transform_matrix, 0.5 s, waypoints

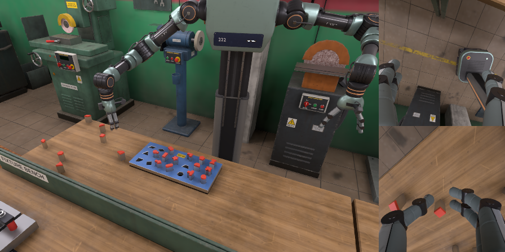R 406 -569 88, 1 0 -100, 73 68 1, 24, tips 0 -21 146, 12 20 146, -12 20 147. L 369 465 190, 0 0 -100, 0 -100 0, 126, tips 0 75 145, 12 -74 147, -12 -74 147. Base. Camera 1337 8 730, -83 -16 -53, -20 98 0
right matrix: -0.680 0.733 0.008 0.406 0.733 0.680 0.004 -0.569 -0.003 0.008 -1.000 0.088; gripper: 0.024; thumb: 0.000 -0.021 0.146; index: 0.012 0.020 0.146; middle: -0.012 0.020 0.147
left matrix: 1.000 0.000 -0.003 0.369 0.000 -1.000 -0.001 0.465 -0.003 0.001 -1.000 0.190; gripper: 0.126; thumb: 0.000 0.075 0.145; index: 0.012 -0.074 0.147; middle: -0.012 -0.074 0.147
base: 0.000 0.000 0.000

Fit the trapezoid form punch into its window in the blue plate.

right matrix: -0.722 0.692 0.001 0.349 0.692 0.722 -0.006 -0.672 -0.005 -0.004 -1.000 0.079; thumb: 0.000 -0.021 0.145
left matrix: 1.000 0.000 -0.003 0.368 0.000 -1.000 0.000 0.465 -0.003 0.000 -1.000 0.191
